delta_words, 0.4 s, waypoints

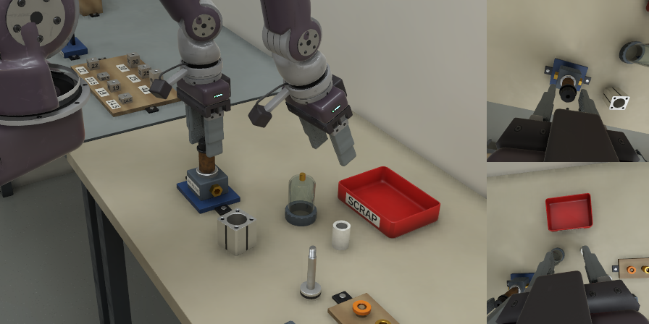R 137 577 1018, 32 92 23, 58 0 -81, 56. L -67 628 1125, 2 100 1, 56 0 -83, 46. Base. Camera 1587, 0 51 86, 100 0 0

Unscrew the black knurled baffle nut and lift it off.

R right 0 L up 2 tipaway 1 cw 51 B500500500
